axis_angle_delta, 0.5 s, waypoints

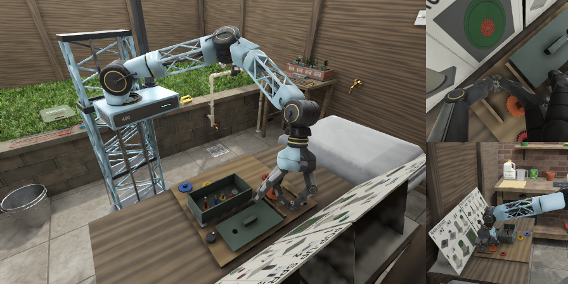R 871 157 904, 23 -30 -92, -82 -57 -2, 14, tips 0 -19 176, 30 109 168, 0 19 179, -30 108 170. Camera 1068 -360 1434, -63 57 -52, 69 73 -3

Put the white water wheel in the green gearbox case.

position: 0.0 -0.1 3.1; gripper: 0.1; thumb: 0.0 0.7 -0.3; index: 0.0 -1.2 0.7; middle: 0.0 -1.2 -0.5; ring: 0.0 0.1 -0.1
